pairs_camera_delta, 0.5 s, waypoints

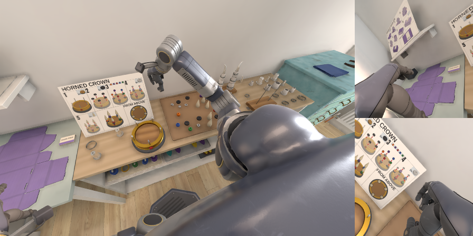R -104 -152 592, 0 62 78, -59 -63 50, 26, tips 16 19 107, 16 75 108, 6 44 74, -10 40 66, -21 40 59. L -484 250 354, -46 25 85, 66 74 14, 96, tips 15 12 123, 21 -106 124, 4 -106 125, -13 -107 122, -28 -104 102. Base. Head -36 52. Camera 635, 0 -62 -78

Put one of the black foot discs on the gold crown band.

R: position x=+115 y=+110 z=+100 rotation rx=-3.0 ry=-9.7 rz=-7.1 thumb thumb_x=+0 thumb_y=+1 thumb_z=+0 index index_x=+0 index_y=+0 index_z=+0 middle middle_x=+0 middle_y=+0 middle_z=+0 ring ring_x=+0 ring_y=+0 ring_z=+0 little little_x=-1 little_y=+0 little_z=+0 | L: position x=+0 y=+0 z=+0 | base forward=+0 left=+0 turn_left=+0.0 | head pan=-0.3 tilt=+0.0
